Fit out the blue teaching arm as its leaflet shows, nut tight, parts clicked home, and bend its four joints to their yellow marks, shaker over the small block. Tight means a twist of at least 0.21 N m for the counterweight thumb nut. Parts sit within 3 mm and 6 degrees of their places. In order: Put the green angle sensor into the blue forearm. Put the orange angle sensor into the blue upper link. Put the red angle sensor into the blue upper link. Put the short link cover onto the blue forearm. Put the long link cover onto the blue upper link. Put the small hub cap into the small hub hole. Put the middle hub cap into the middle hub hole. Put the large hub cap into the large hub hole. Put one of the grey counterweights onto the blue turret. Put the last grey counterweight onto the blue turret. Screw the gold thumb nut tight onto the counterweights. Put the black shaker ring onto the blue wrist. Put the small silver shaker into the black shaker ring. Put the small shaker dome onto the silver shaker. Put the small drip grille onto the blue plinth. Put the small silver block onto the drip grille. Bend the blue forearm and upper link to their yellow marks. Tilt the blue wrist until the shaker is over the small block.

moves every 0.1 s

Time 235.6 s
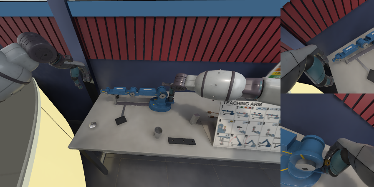C538 R563629399500600502526498596024t521535653i530580654m505579654e637544296 L411577372501600500494500400058t522482653i530403655m506403655e337563266 E503539

R501500499500470500500t500499500m500501500
R501500499501469500500i500501500m500501500e514495484
R501500499501469500500t499499500m500501500
R501499500501471500500t500503500m500499500
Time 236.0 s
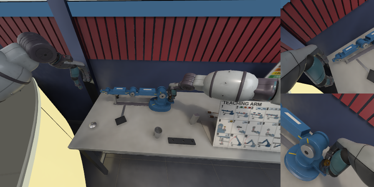C538 R563629399500600503483497599026t521534653i530581654m505580654e642542291 L411577372501600500494500400058t522482653i530403655m506403655e336563266 E503539

R501500500500485500500t501502499i500502500m501500500
R501500500500501501500t501507499i500498500m500499500
R500500501500516502500t501511497i500495499m500497499e497501504
R500500501499526501500t500508498i500496499m500498499
